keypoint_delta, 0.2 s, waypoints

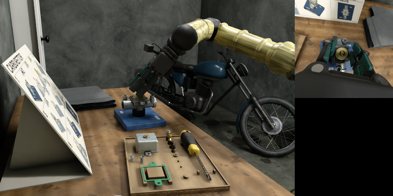R -31 223 877, -68 73 -7, -8 1 100, 46. Camera 1164, 0 28 96, 100 -1 0

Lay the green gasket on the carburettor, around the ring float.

R500480495501501500501500500
